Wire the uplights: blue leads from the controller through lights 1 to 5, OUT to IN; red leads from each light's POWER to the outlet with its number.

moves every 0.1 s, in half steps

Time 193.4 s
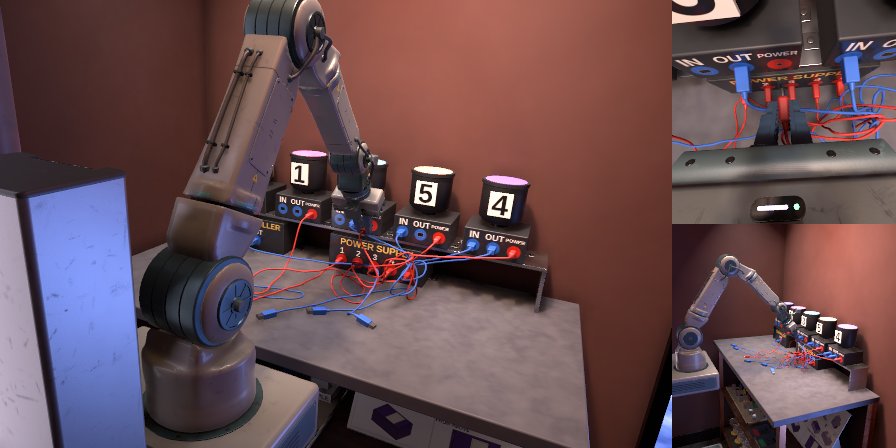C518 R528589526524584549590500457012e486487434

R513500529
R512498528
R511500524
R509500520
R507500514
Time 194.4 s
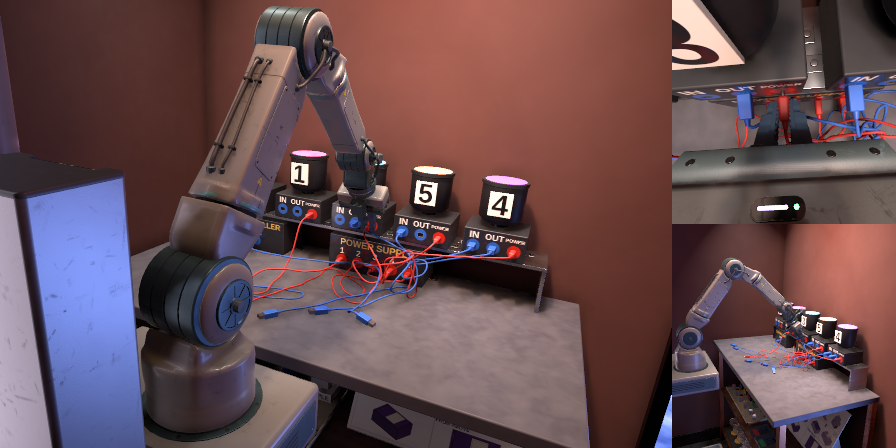C518 R531589533523584549591500458012e489490439

R509502520508500497500
R510502522
R508500516500502500500
R507498514496500501500
hold
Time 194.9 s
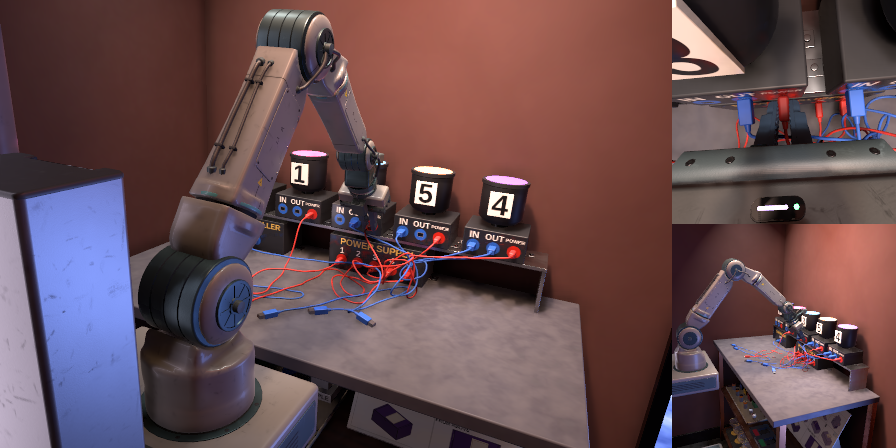C518 R532589534522585548590500457012e490491440

R507498514502500499500
hold
hold
R503500508
R501500502507500495500
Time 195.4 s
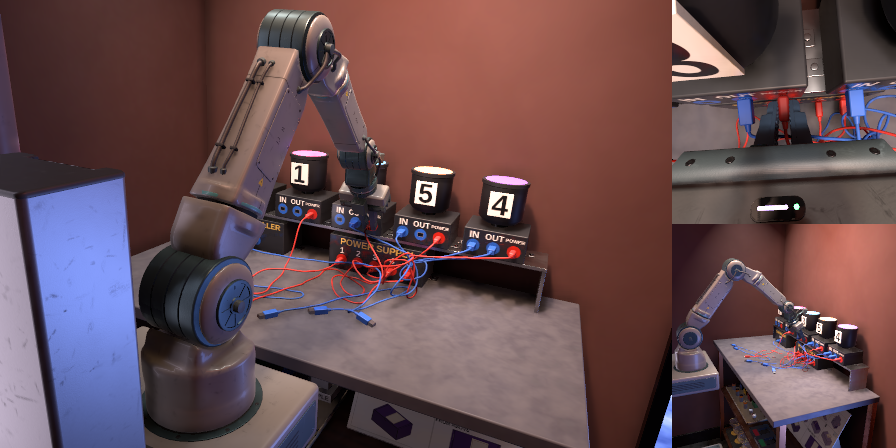C518 R532589534522585548590500457012e490491440

R499500498
R499500496
hold
hold
R497500497498500501518
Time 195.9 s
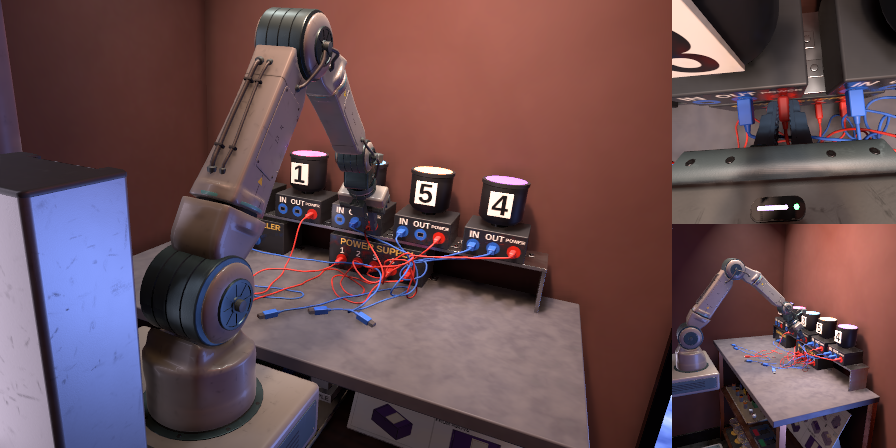C518 R532589534524583550590500457014e489491439

hold
hold
hold
R499488492
R494468479500502500500
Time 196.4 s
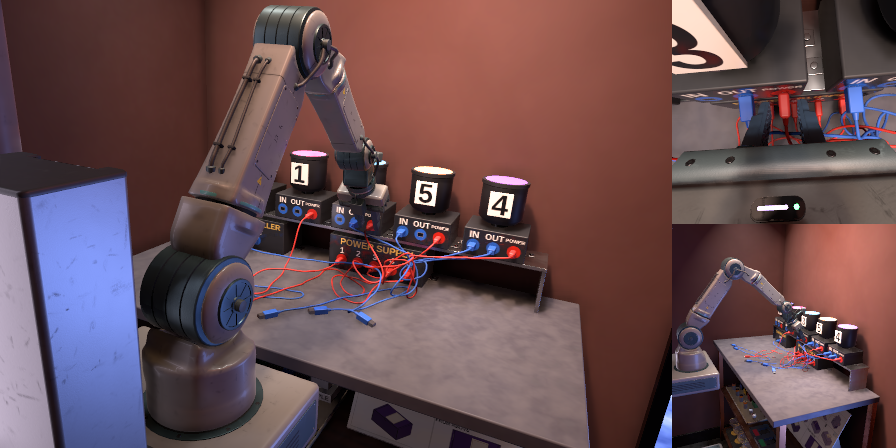C518 R531588533524584549590500457030e488490438

R489460459500514500500
R486464443500532500500
R486480437500546500500
R491500435502554499500
R497518439501558497500
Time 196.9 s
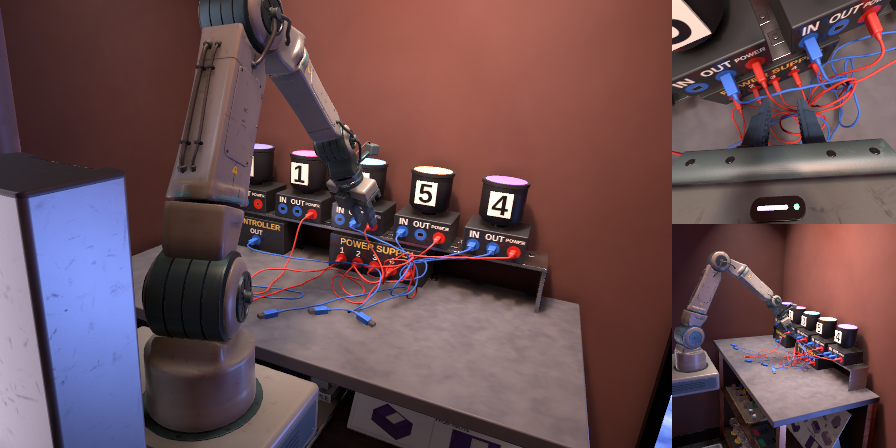C518 R528583517540583538569501427030e471483432

R500526447499560498500
R499528451499560498500
R502530452499558498500
R500530453499558498500e450528537
R500532453499558498500e459530538
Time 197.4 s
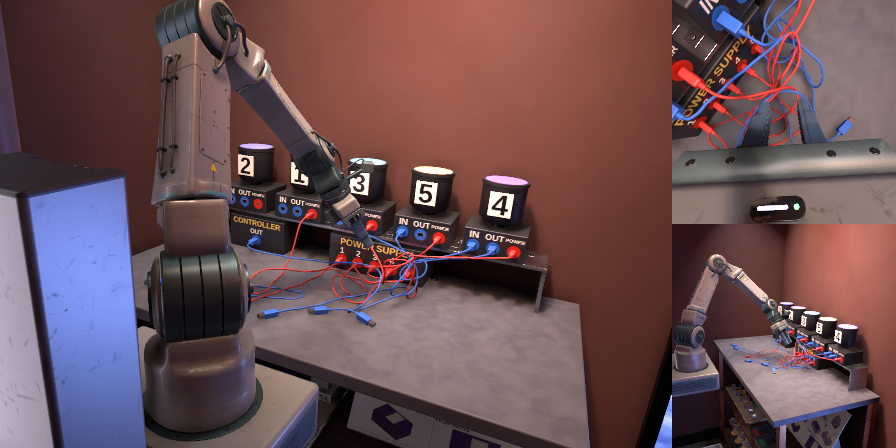C518 R528591504555583511520500402030e453489441

R500532453499558498500
R498532454499558498500
R496534453499556498500
R494536449499556498500
R493538445499556498500
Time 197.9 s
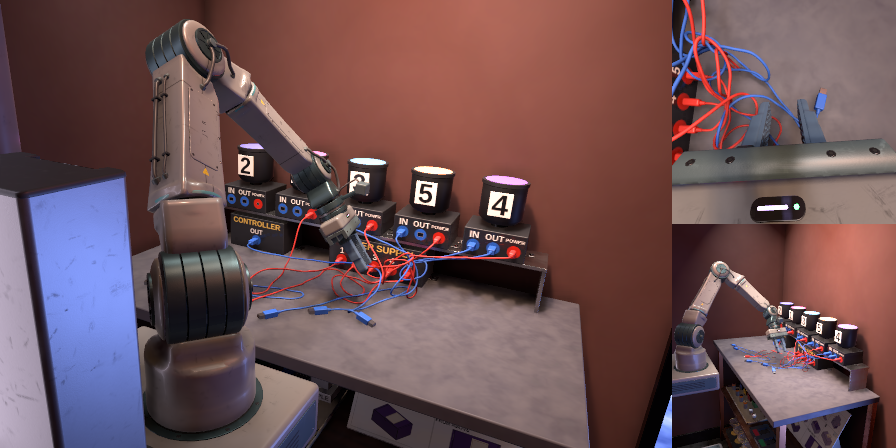C518 R526600491554582481466500406030e445498452

R491542441500554500500
R491544441500544500500
R493540445500528500500
R495528462498514501500
R498512484
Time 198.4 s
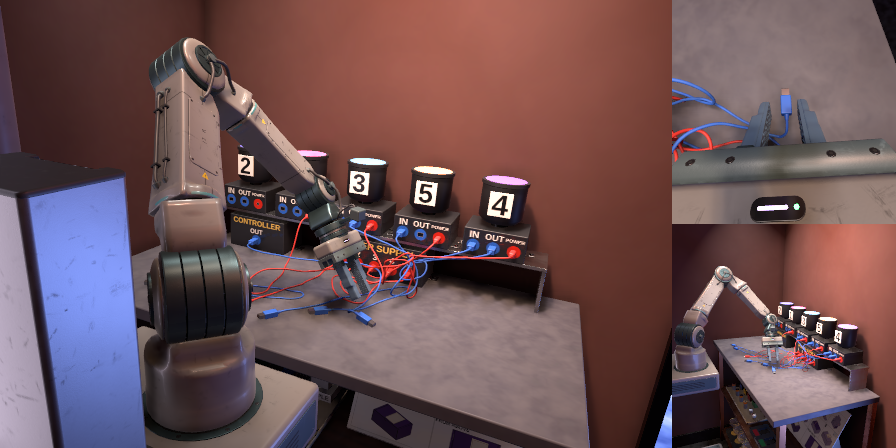C518 R524610478546582466440500420030e444505458

R501504497
hold
hold
R507524495
R513550489
R513558489
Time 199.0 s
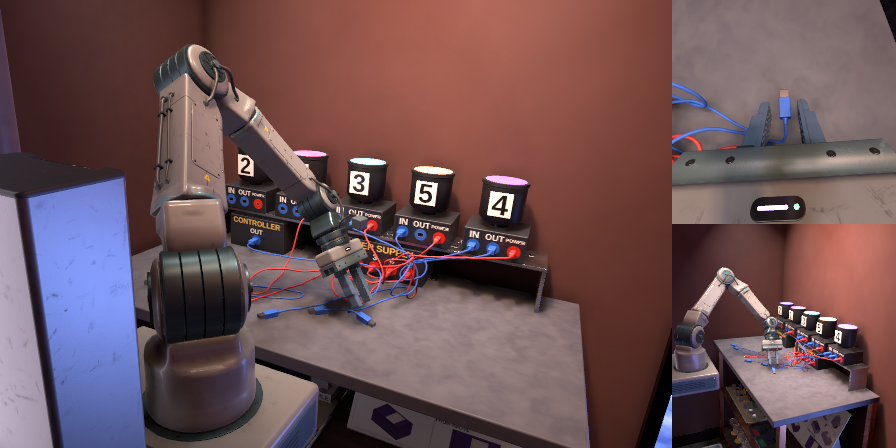C518 R526615477546582466441500420030e445508462

R508550493
R503532497502500499500
R502514499
R500504500
hold
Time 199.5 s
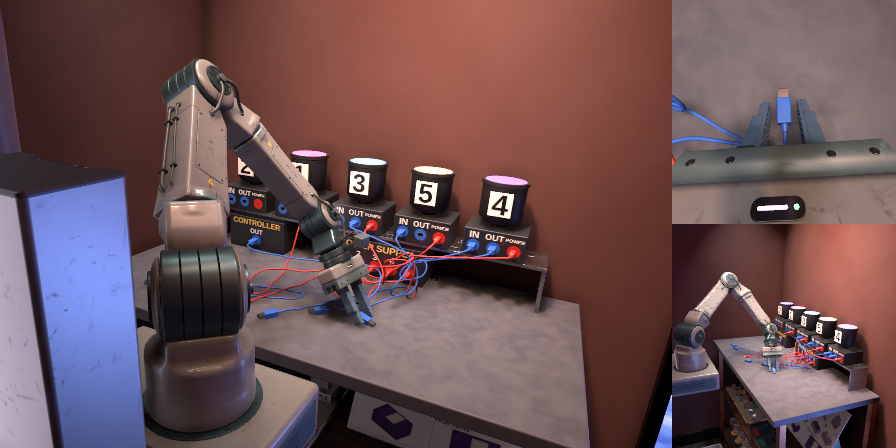C518 R527623476546582466440500420030e446512466

R500502500500500500470
hold
hold
hold
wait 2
R499478503
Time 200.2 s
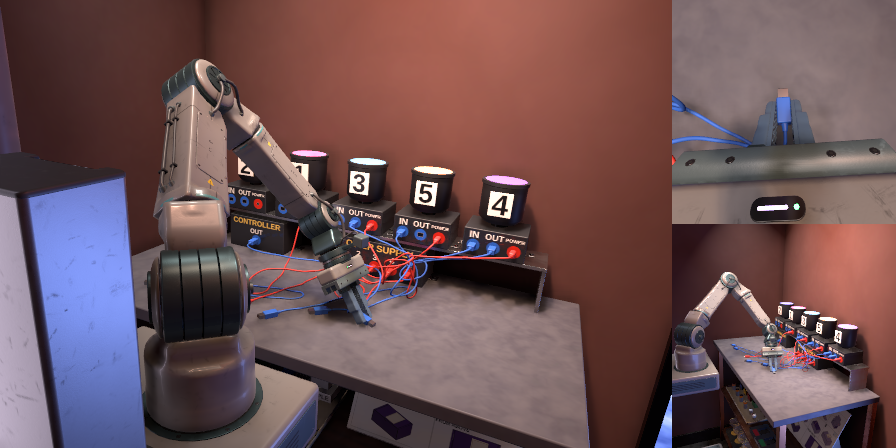C518 R527622476546582466440500420015e446512466

R495452504
R494434506500492500500
R491430510497482499500
R486430516497472497500
R482436519499464496500
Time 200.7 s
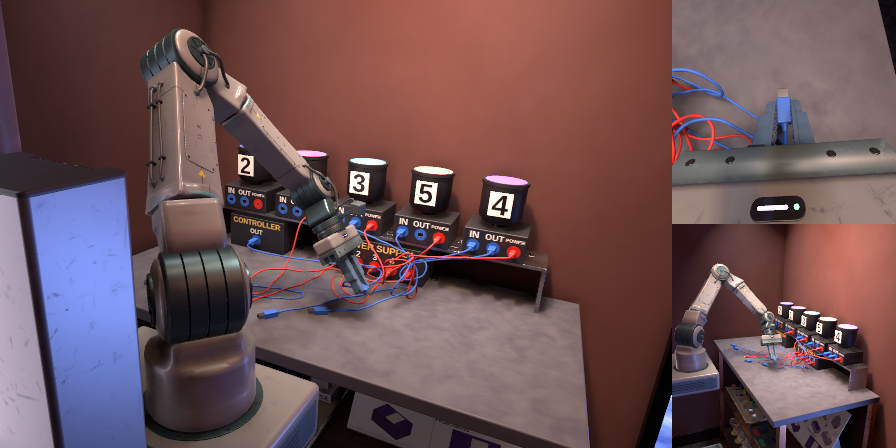C518 R524605479552581473454500411015e442502455

R478442523498458494500
R473450527498454494500
R467458533498450494500e480464439
R464464534500450494500
R462472537500450494500
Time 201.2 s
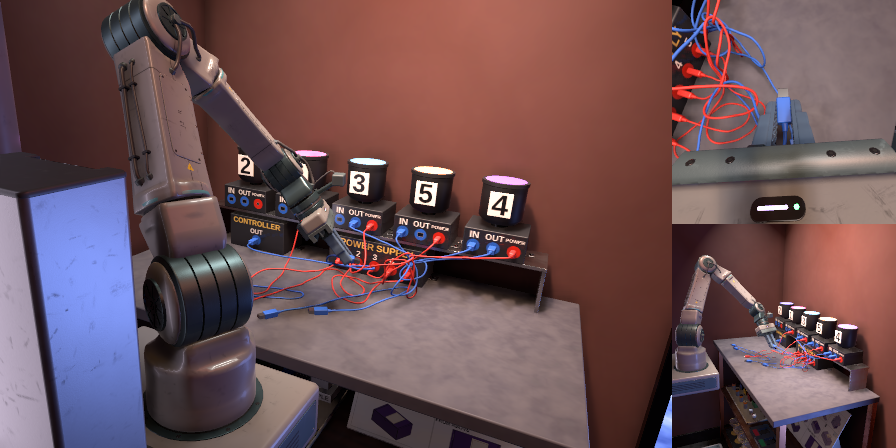C518 R516592487563578499498500400015e435491438

R459476538500448494500
R457480541500448494500
R457482541502448495500
R456486544502448495500
R454486544502450495500
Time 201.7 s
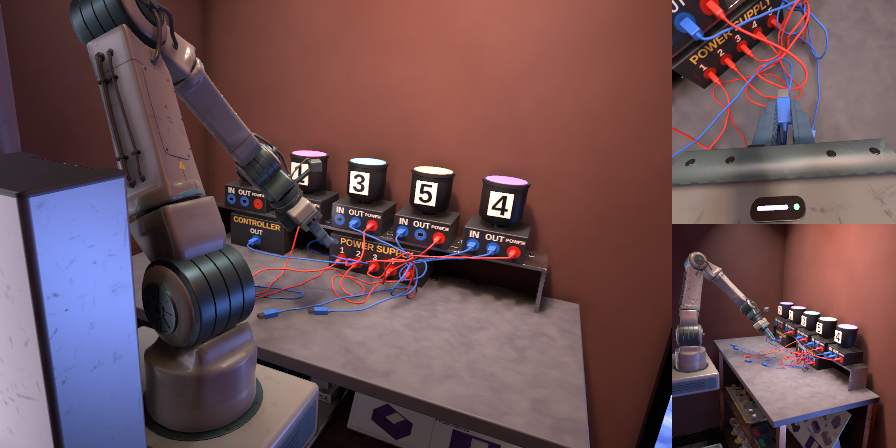C518 R504587498560574531546500411015e431487427

R452486545504452494500
R451490546505452496500
R448492549503454497500
R448492551503458497500
R448492549504466499500
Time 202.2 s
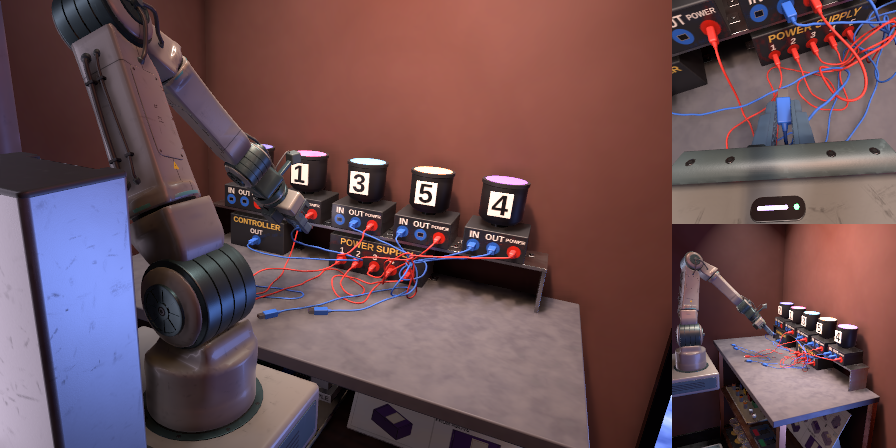C518 R491585512544570556578500438015e427487423

R454494542504474499500
R473496527502486499500
hold
hold
hold
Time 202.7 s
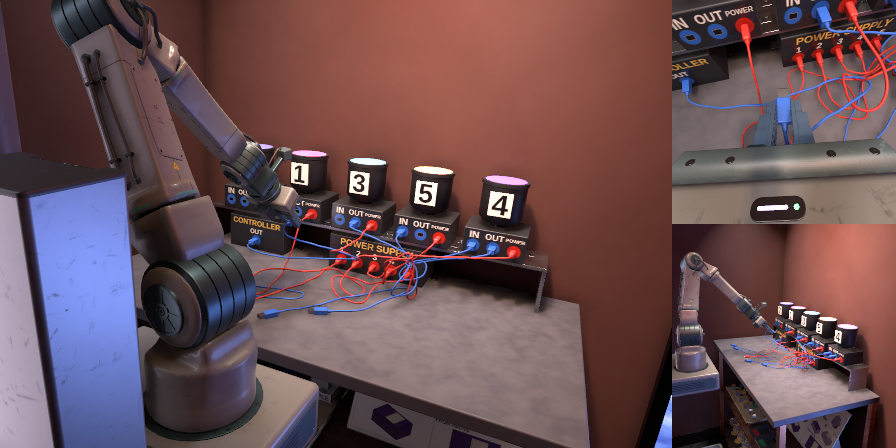C518 R486584516540569560583500445015e426488423

R486504516500498500500
R473506531
R467508538500496500500
R465506538502494499500
R466506540502494499500
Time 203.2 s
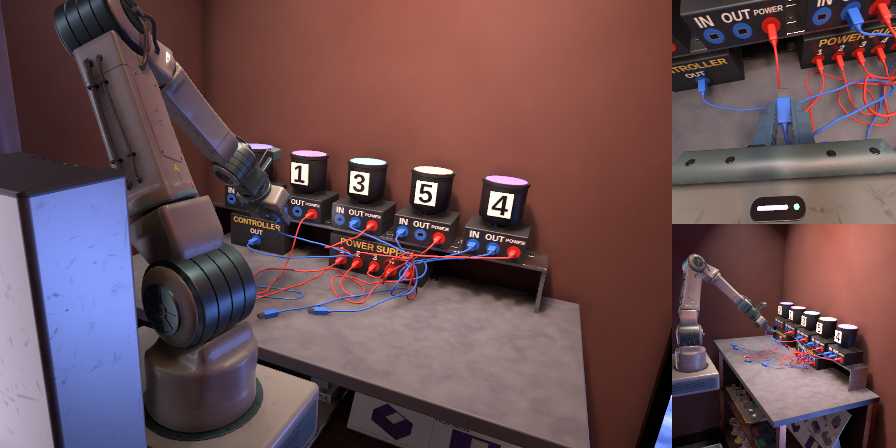C518 R478586525538569562586500448015e425490427

R464508543500492500500
R467508544501492502500
R469508543503492501500
R471508544502492499500
R474508546502494499500
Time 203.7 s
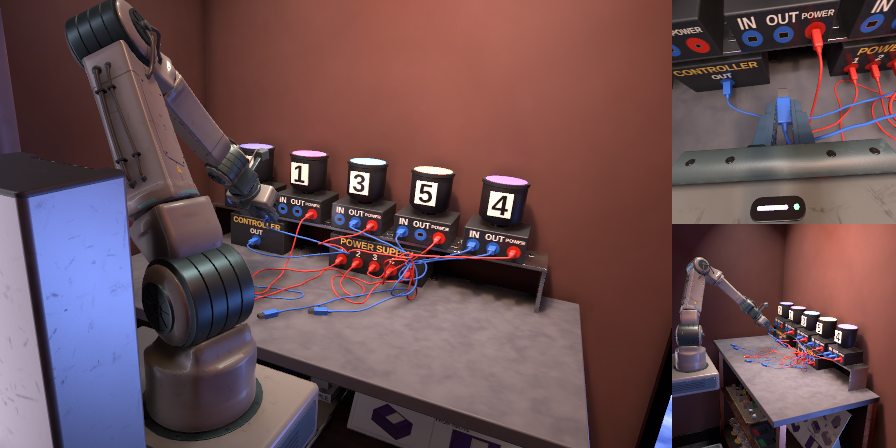C518 R470588538534568565589500454015e424494434

R479510548502494499500
R484510549502494499500
R490510548
R498510541
R503506525
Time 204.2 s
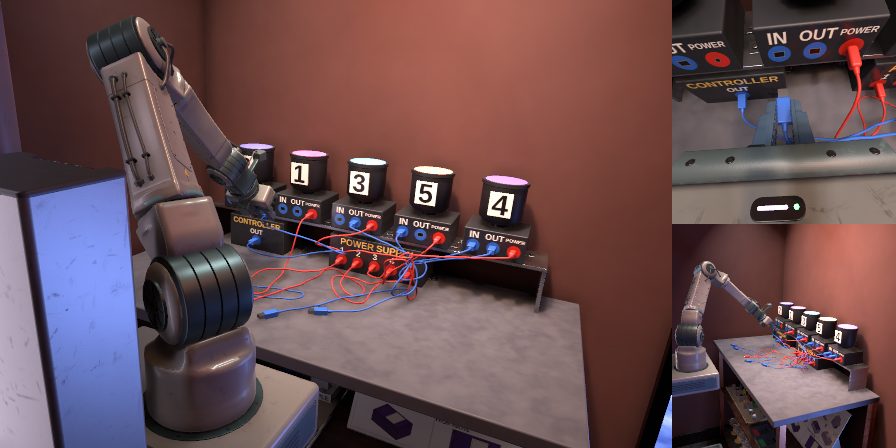C518 R467591550532567567590500457015e426499443

hold
hold
hold
hold
hold
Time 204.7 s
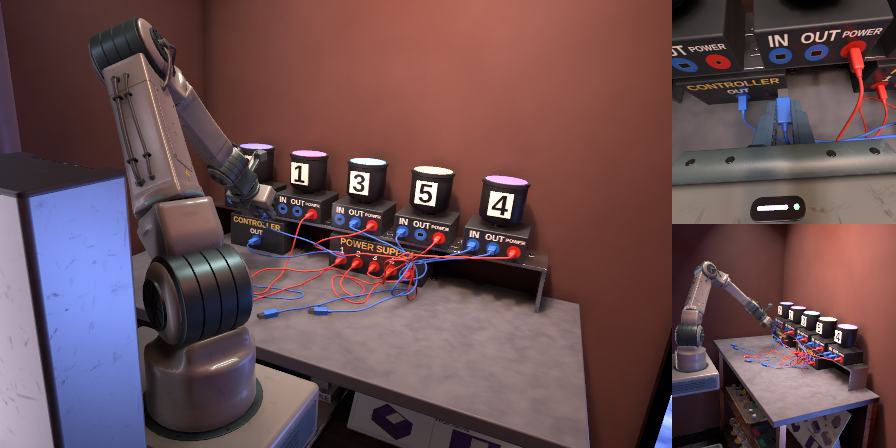C518 R467591550532567567590500457015e427499444

hold
hold
hold
hold
hold
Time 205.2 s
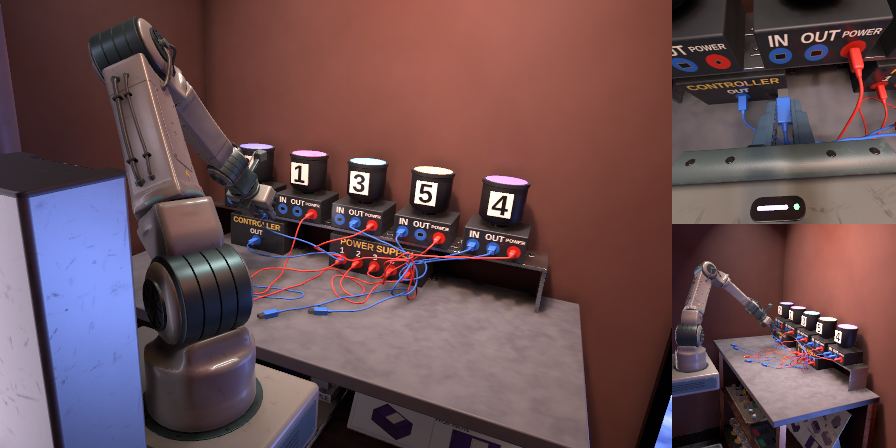C518 R467591550532567567590500457015e427499444

hold
hold
hold
hold
R507498519
R515496535
